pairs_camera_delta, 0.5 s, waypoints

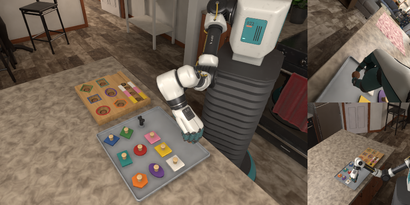R 133 129 782, 1 77 64, 66 48 -58, 7, tips 15 31 124, 15 62 126, 7 44 68, -10 40 60, -21 40 55. Base. Camera 662, -1 -77 -64

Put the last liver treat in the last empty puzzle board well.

position x=-90 y=-65 z=+56 rotation rx=+0.0 ry=+14.0 rz=+11.5 grip=-7 thumb thumb_x=+1 thumb_y=+12 thumb_z=-3 index index_x=+2 index_y=-12 index_z=-4 middle middle_x=+0 middle_y=+0 middle_z=-5 ring ring_x=+0 ring_y=+2 ring_z=-4 little little_x=+0 little_y=+2 little_z=-3 | base forward=+0 left=+0 turn_left=+0.0
